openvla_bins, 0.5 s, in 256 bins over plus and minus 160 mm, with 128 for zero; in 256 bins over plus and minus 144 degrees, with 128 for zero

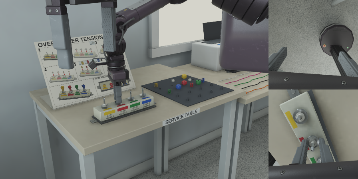R -64 35 1052, 4 94 34, -28 -32 90, 24. L -70 -60 426, 3 94 34, 43 -32 84, 110. Base. Camera 1308, -3 -94 -34

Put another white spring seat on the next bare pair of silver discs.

128 120 125 128 128 128 66 128 128 128 128 128 128 255 128 128 128
